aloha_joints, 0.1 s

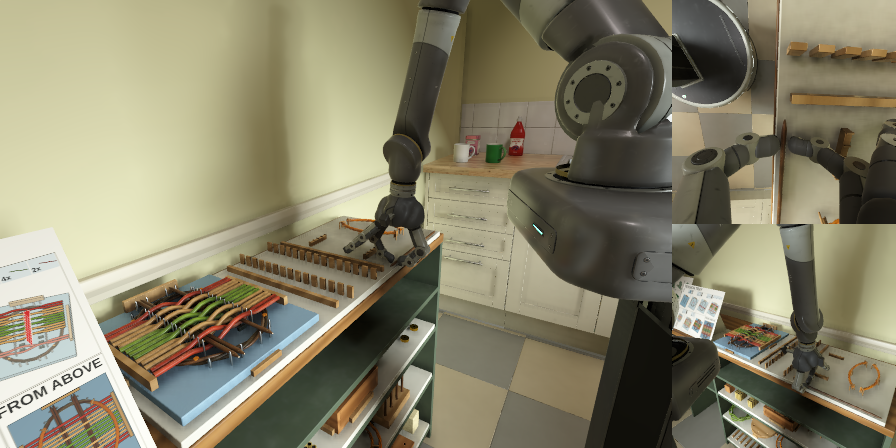R joints 57 40 8 127 -21 11 -12, 344 -315 19, 7 -3 -100, 92 -39 8, 9, tips 0 -18 158, 30 124 158, 0 15 161, -30 125 157. Torso joints 839. Base. Camera 309 518 390, 20 -93 -31, -98 -20 -4
[0.991, 0.692, 0.141, 2.225, -0.373, 0.194, -0.212, 0.06, 0.000, -0.018, 0.158, 0.030, 0.124, 0.158, 0.000, 0.015, 0.161, -0.030, 0.125, 0.157, 0.839, 0.000, 0.000, 0.000]

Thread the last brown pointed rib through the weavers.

[0.992, 0.692, 0.141, 2.224, -0.373, 0.194, -0.212, 0.00, 0.000, -0.013, 0.158, 0.030, 0.124, 0.157, 0.000, 0.009, 0.161, -0.030, 0.124, 0.157, 0.839, 0.000, 0.000, 0.000]
